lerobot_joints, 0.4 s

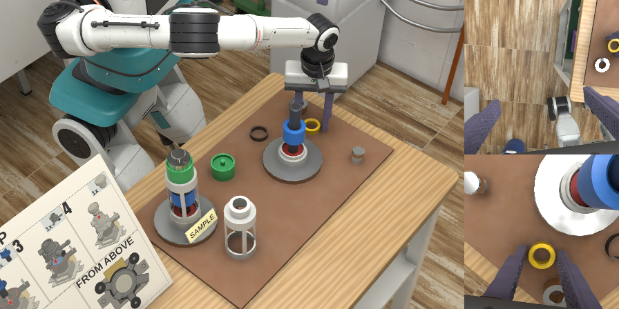R joints 110 3 -124 79 -61 64 -49, 486 -6 25, 0 0 -100, -93 -38 0, 48. L joints 121 46 -95 99 114 -103 55, 430 220 242, 0 0 -100, 0 -100 0, 128. Torso joints 303. Base. Camera 864 -1067 1191, -32 58 -75, 89 46 -2
{"right_j1.pos": 110.4, "right_j2.pos": 3.2, "right_j3.pos": -124.2, "right_j4.pos": 79.1, "right_j5.pos": -61.0, "right_j6.pos": 64.2, "right_j7.pos": -49.2, "right_grip.pos": 38, "left_j1.pos": 121.0, "left_j2.pos": 45.5, "left_j3.pos": -95.3, "left_j4.pos": 99.0, "left_j5.pos": 114.3, "left_j6.pos": -103.0, "left_j7.pos": 55.4, "left_grip.pos": 100, "t1.pos": 302.9, "forward.pos": 0.0, "left.pos": 0.0, "turn_left.pos": 0.0}

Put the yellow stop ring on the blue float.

{"right_j1.pos": 111.0, "right_j2.pos": 3.4, "right_j3.pos": -123.6, "right_j4.pos": 79.2, "right_j5.pos": -60.7, "right_j6.pos": 65.0, "right_j7.pos": -50.2, "right_grip.pos": 0, "left_j1.pos": 121.0, "left_j2.pos": 45.6, "left_j3.pos": -95.3, "left_j4.pos": 99.1, "left_j5.pos": 114.3, "left_j6.pos": -103.0, "left_j7.pos": 55.4, "left_grip.pos": 100, "t1.pos": 303.0, "forward.pos": -0.2, "left.pos": 0.0, "turn_left.pos": 0.0}
